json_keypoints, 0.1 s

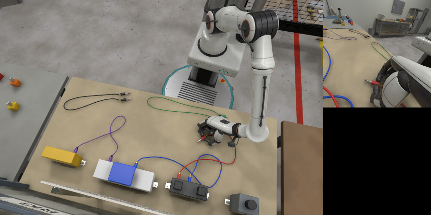R 576 112 817, 35 -26 -90, -61 -80 -1, 0, tips 25 50 154, 27 80 156, 9 62 93, -14 58 83, -30 58 75. Base. Camera 949 29 1875, -40 -16 -90, -35 94 -1
{"arm": {"points": [533.5, 142.8, 924.9, 581.7, 120.0, 817.0, 569.6, 104.0, 816.8], "thumb": [25.4, 49.9, 153.6], "index": [26.6, 80.0, 155.9], "middle": [9.0, 61.9, 93.4], "ring": [-13.9, 58.0, 83.2], "little": [-30.4, 58.0, 75.0]}, "base": [0.0, 0.0, 0.000]}

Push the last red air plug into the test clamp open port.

{"arm": {"points": [533.2, 142.1, 936.8, 581.5, 119.5, 828.8, 569.5, 103.5, 828.7], "thumb": [27.4, 69.9, 144.6], "index": [29.6, 62.0, 146.0], "middle": [9.0, 62.8, 91.7], "ring": [-14.9, 60.0, 81.2], "little": [-29.8, 57.9, 74.8]}, "base": [0.1, 0.0, 0.000]}
